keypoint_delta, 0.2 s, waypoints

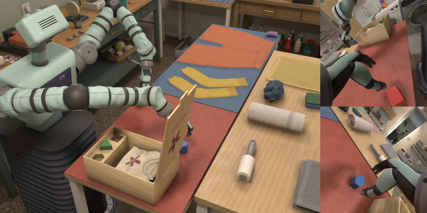R 56 899 1076, 4 100 -1, 98 -4 -21, 57, tips 12 4 104, 18 74 105, 3 75 105. L -106 903 1382, -19 98 -10, -25 5 97, 58, tips 13 -4 105, 18 -75 105, 3 -75 105. Base. Camera 1004, -2 58 81, 100 3 0

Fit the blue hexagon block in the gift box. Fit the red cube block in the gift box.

R506514504505500499496501500t500501500i500500500m500500500 L496513520499499508496499498t500501500i500500500m500500500 B500500500
